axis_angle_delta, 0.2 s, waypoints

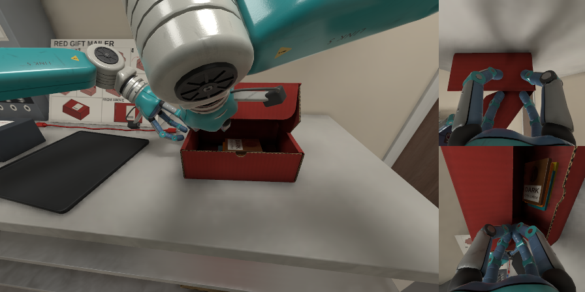R 466 53 935, 81 6 -58, -46 68 -58, 4, tips 0 -8 123, 8 0 124, 0 9 124, -7 0 123. L 548 132 870, 4 -76 -65, 69 49 -54, 44, tips 0 29 123, 29 0 123, 0 -29 123, -28 0 123. Base. Head 6 32. Camera 164 9 1055, 85 8 -52, 10 -100 0

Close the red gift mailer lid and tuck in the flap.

right position: -2.1 -0.2 0.5; rotation: -0.10 1.00 0.00 0.5; gripper: 3.7; thumb: 0.0 -2.1 0.0; index: 2.1 0.0 -0.1; middle: 0.0 2.0 -0.1; ring: -2.4 0.0 -0.1
left position: -0.3 0.1 -1.6; rotation: 0.97 0.22 -0.07 1.9; gripper: 2.9; index: 0.0 0.0 0.0; middle: 0.0 0.7 0.0; ring: 0.4 0.0 -0.1
